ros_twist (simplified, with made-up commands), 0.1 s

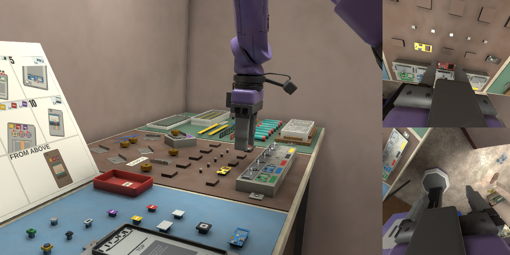R 338 -257 308, 0 0 -100, 0 -100 0, 94. L 507 85 59, 0 0 -100, 56 -83 0, 45. Base. Camera -70 591 252, 83 -52 -21, -52 -85 3

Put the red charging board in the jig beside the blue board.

right_twist: {linear: {x: 0.000, y: 0.000, z: 0.000}, angular: {x: 0.00, y: 0.00, z: 0.00}}
right_gripper: {position: 0.094}
left_twist: {linear: {x: -0.131, y: -0.087, z: -0.014}, angular: {x: 0.00, y: 0.00, z: 0.00}}
left_gripper: {position: 0.041}
cmd_vel: {linear: {x: 0.000, y: 0.000}, angular: {z: 0.00}}
